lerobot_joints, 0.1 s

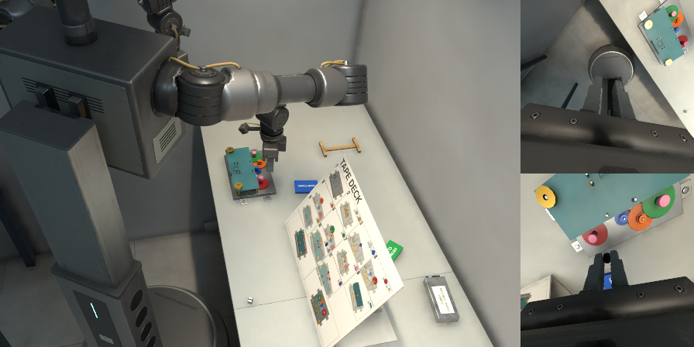R joints 75 44 -114 114 -61 -24 46, 389 -300 82, 0 0 -100, 94 33 0, 11. L joints 109 -2 -105 119 -67 10 10, 372 5 314, 0 0 -100, -34 -94 0, 19. Torso joints 930. Base. Camera -689 -696 1231, 65 26 -72, 38 -93 1
{"right_j1.pos": 74.7, "right_j2.pos": 44.4, "right_j3.pos": -114.2, "right_j4.pos": 113.6, "right_j5.pos": -61.1, "right_j6.pos": -23.6, "right_j7.pos": 46.2, "right_grip.pos": 10, "left_j1.pos": 109.4, "left_j2.pos": -1.7, "left_j3.pos": -105.1, "left_j4.pos": 118.9, "left_j5.pos": -67.1, "left_j6.pos": 9.8, "left_j7.pos": 10.2, "left_grip.pos": 17, "t1.pos": 930.0, "forward.pos": 0.0, "left.pos": 0.0, "turn_left.pos": 0.0}

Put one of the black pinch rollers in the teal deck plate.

{"right_j1.pos": 74.5, "right_j2.pos": 42.6, "right_j3.pos": -114.0, "right_j4.pos": 113.8, "right_j5.pos": -61.7, "right_j6.pos": -23.9, "right_j7.pos": 46.7, "right_grip.pos": 0, "left_j1.pos": 109.4, "left_j2.pos": -1.7, "left_j3.pos": -105.1, "left_j4.pos": 118.9, "left_j5.pos": -67.1, "left_j6.pos": 9.8, "left_j7.pos": 10.2, "left_grip.pos": 17, "t1.pos": 930.0, "forward.pos": 0.0, "left.pos": 0.0, "turn_left.pos": 0.0}
